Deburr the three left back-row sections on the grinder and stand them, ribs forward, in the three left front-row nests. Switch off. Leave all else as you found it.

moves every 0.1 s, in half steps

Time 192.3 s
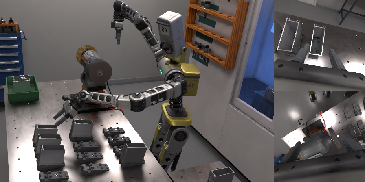C525 R475630715500600500511500401110e512609767 L400718606429566476466497594060e509677602

L525458534501520532500
L524466535502522533500
L524466535504524532500
L524468529503526530500
L525470526503528528500
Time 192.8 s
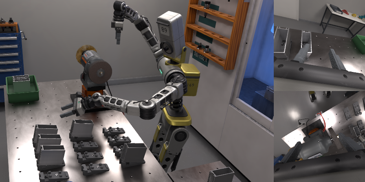C525 R475630715500600500511500401110e512609767 L408707616408540497491488599060e522680588

L526474521502530523500
L524478515501532522500
L523482510500536517500
L523486508500538513500
L521486502501538512500
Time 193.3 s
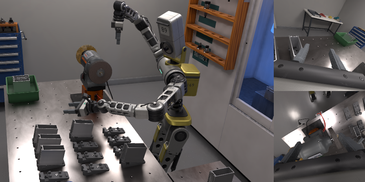C525 R475630715500600500511500401110e512609767 L414702619407525527525488596060e532678581

L522490499502538509500
L523490498502538509500
L526490498502538509500
L527492500499538508500
L524492499499540508500
